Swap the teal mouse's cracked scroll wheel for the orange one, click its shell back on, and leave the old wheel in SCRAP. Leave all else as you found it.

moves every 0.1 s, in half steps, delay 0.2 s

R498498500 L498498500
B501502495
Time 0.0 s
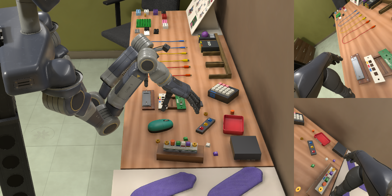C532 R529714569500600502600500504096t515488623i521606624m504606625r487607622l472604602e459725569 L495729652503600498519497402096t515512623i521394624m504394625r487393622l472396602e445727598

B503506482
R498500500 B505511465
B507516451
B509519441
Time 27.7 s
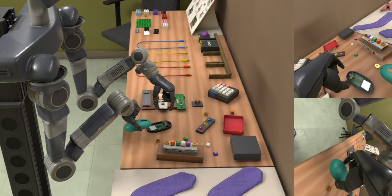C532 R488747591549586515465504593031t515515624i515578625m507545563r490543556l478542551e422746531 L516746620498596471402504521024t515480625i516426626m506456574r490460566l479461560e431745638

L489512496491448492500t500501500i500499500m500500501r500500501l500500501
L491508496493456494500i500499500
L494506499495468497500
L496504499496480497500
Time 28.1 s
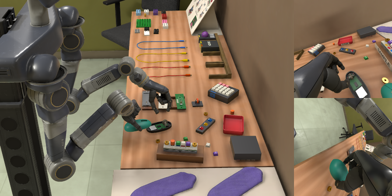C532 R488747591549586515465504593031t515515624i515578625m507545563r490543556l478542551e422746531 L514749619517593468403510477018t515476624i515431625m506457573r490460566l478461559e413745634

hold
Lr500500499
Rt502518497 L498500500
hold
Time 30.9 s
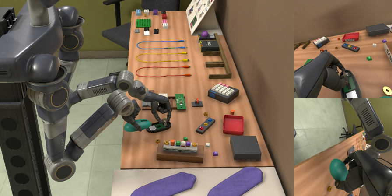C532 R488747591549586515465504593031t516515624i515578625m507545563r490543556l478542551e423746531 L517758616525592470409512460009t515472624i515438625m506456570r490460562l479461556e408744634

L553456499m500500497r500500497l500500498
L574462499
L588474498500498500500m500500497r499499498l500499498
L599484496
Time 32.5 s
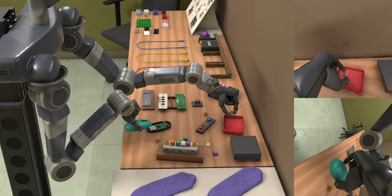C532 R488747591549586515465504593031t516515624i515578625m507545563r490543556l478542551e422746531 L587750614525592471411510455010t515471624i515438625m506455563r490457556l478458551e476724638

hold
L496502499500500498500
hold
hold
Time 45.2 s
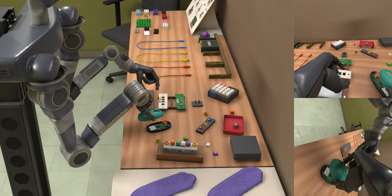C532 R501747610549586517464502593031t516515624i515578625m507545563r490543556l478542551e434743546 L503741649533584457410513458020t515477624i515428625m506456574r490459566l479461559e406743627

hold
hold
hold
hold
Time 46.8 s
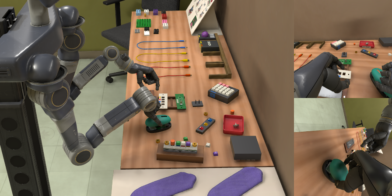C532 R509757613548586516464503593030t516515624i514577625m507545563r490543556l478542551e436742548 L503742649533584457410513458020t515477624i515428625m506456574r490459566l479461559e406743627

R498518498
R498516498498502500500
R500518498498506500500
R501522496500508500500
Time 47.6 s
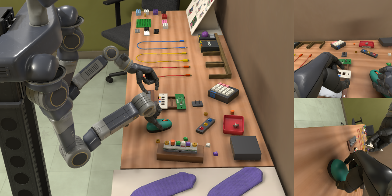C532 R509762613551585515468502595031t512515624i513578625m507545563r490543556l478542551e434743545 L503741649533584457410513458020t515477624i515428625m506456574r490459566l479461559e406743627

hold
hold
R501528494
R499524494495498503500
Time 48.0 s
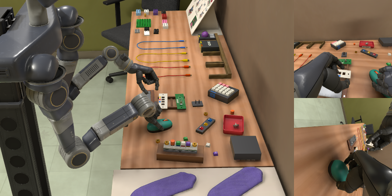C532 R509763613551585515470502595031t511515624i513577625m507545563r490543556l478542551e434743545 L503741649533584457410513458020t515477624i515428625m506456574r490459566l479461559e406743627

R499514496495494503500
R497504495495492503500
R496496497495492503500
R494488499498494502500
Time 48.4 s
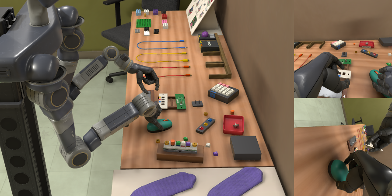C532 R510762613550585515467502595031t512515624i514577625m507545563r490543556l478542551e434743545 L503742649533584457410513458020t515477624i515428625m506456574r490459566l479461559e406743627

R496486499t503533492
R498488500500498500500
R498494500
Rt501533492
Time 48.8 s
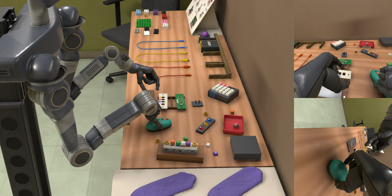C532 R509761613549586516464503593031t514515624i514577625m507545563r490543556l478542551e436743546 L503741649533584457410513458020t515477624i515428625m506456574r490459566l479461559e406743627

hold
hold
hold
hold
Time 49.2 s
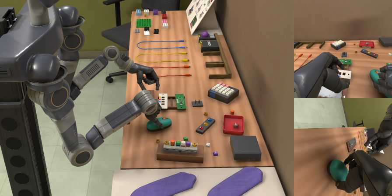C532 R509760613548586516464503593031t513515624i514577625m507545563r490543556l478542551e436743547 L503742649533584457410513458020t515477624i515428625m506456574r490459566l479461559e406743627

R498500498
R498502498
R498506498502500502500
R498508498t501525495i504476495
R498506498502500500500t500509499i501492499
R498504500502500500500t500499500i500501500
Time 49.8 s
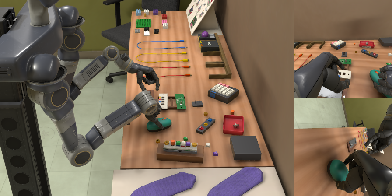C532 R509761613548586516464503593031t513515624i514577625m507545563r490543556l478542551e436743547 L503742649533584457410513458020t515477624i515428625m506456574r490459566l479461559e406743627

Rt500498500i499502500
Rt501497500i500503500
Rt501496500i500504500
Rt502490500i501510500m500499505r500499504l500498504
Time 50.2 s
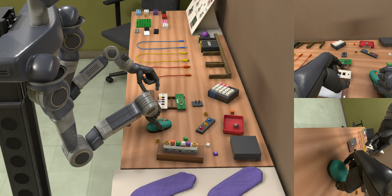C532 R509762613547586517464501593035t512512624i514579625m507545563r490543556l478542551e436743546 L503742649533584457410513458020t515477624i515428625m506456574r490459566l479461559e406743627

Rt502493500i501508500m500498507l500499503
Rm500499509r500498507l501498506
Rt501500500m500500506r500499504
R498498498m500501504l500500503
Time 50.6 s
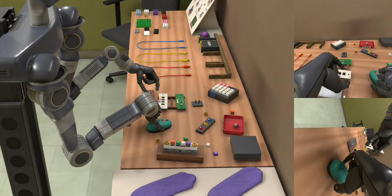C532 R509762613547586517464501593046t514504624i515588625m507543568r490542559l478540554e436743546 L503742649533584457410513458020t515477624i515428625m506456574r490459566l479461559e406743627

R498494498m500501503r500500502l500500502
R498488498r500500502
R498478498r500500502
R497468495r500500502l501500501
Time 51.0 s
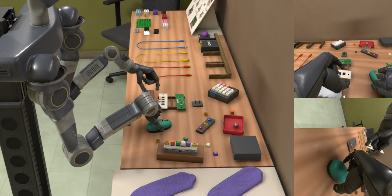C532 R509761613547586517464501593046t515505624i515589625m507544574r490541563l478540558e436743546 L503742649533584457410513458020t515477624i515428625m506456574r490459566l479461559e406743627

R491456484e504498511
R483444472e502498509
R476436456
R475432446
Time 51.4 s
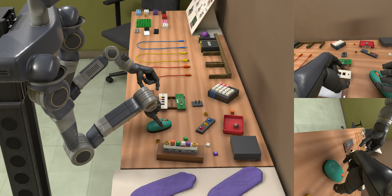C532 R508753610547586517463501593047t515505624i515589625m507544574r490541565l479540559e437742548 L503742649533584457410513458020t515477624i515428625m506456574r490459566l479461559e406743627

R473436445
R475444452
R481460463
R488476477
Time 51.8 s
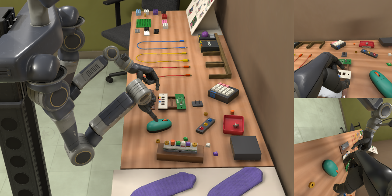C532 R502739599548586517464501593047t515505624i515589625m507544574r490541566l479540559e437742547 L503742649533584457410513458020t515477624i515428625m506456574r490459566l479461559e406743627

R494490489
hold
hold
hold
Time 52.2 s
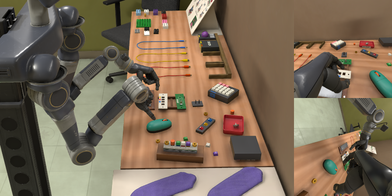C532 R500735595547586517464501593047t515505624i515589625m507544574r490541566l479540559e439742548 L503742649533584457410513458020t515477624i515428625m506456574r490459566l479461559e406743627

R498498500
hold
hold
hold
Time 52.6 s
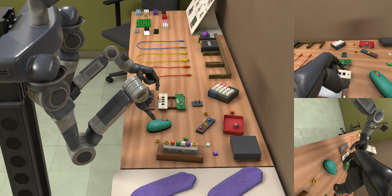C532 R500735595547586517464501593047t515505624i515589625m507544574r490541566l479540559e439742548 L503742649533584457410513458020t515477624i515428625m506456574r490459566l479461559e406743627

hold
hold
hold
hold
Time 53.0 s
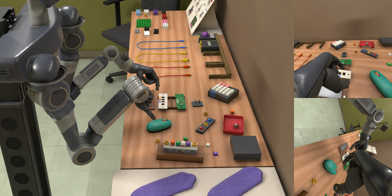C532 R500735595547586517464501593047t515505624i515589625m507544574r490541566l479540559e439742548 L503742649533584457410513458020t515477624i515428625m506456574r490459566l479461559e406743627

done
